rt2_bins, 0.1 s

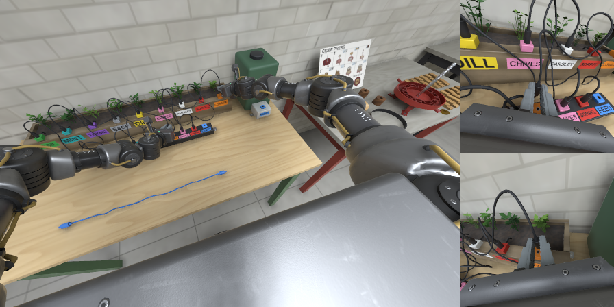R 832 -200 158, 83 35 -43, 39 -92 0, 12. L 727 109 71, 87 -27 -41, -30 -96 0, 12. Base. Camera 120 -22 635, 53 -17 -83, -31 -95 0

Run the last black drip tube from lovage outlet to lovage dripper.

0 128 128 128 128 128 128 255 123 129 130 128 128 128 255 128 128 128
